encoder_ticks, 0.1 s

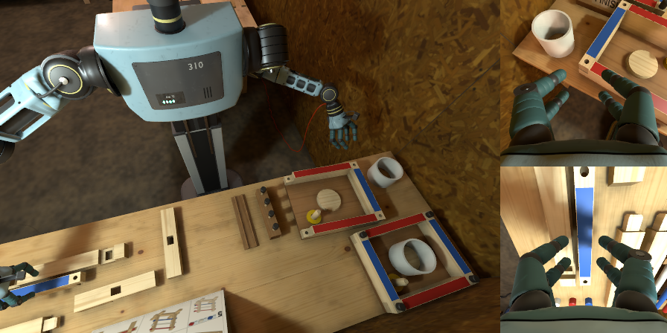R joints 26 70 -43 59 83 -69 -18, 398 -590 116, 0 4 -100, 100 -1 0, 41, tips 19 -28 131, 19 29 131, -19 28 131, -19 -28 131. L joints -50 0 60 113 67 -46 54, 177 583 153, 63 32 -71, 46 -89 0, 48, tips 19 32 131, 19 -32 131, -19 -32 131, -19 32 131. Torso joints 837. Base. Camera 603 17 906, -47 17 -86, 27 96 4
2344,2843,1564,2722,2997,1264,1844,41,19,-28,131,19,29,131,-19,28,131,-19,-28,131,1484,2053,2730,3337,2807,1529,2658,48,19,32,131,19,-32,131,-19,-32,131,-19,32,131,837,0,0,2048

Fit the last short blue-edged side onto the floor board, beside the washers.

2363,2824,1561,2687,2970,1266,1826,41,19,-29,132,19,29,131,-19,28,131,-19,-29,131,1484,2052,2729,3337,2807,1529,2658,48,19,32,131,19,-31,131,-19,-31,131,-19,32,131,837,0,0,2048
